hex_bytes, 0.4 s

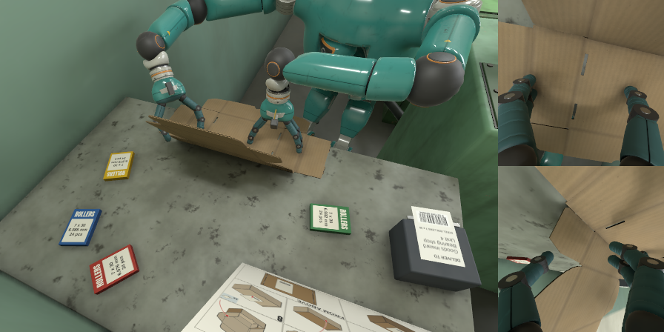R -216 514 500, 27 77 -58, 85 10 52, 83, tips 0 -51 146, 12 49 147, -12 49 147. L 49 561 481, -3 98 -18, -98 1 22, 126, tips 0 76 145, 12 -74 146, -12 -75 146. Base. Camera 1378, -4 81 58, 100 5 0

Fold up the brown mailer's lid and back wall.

78C8CDA007CB7928385658008008008008008008008008008008077F980080080000080080080080080080080081980A800800800
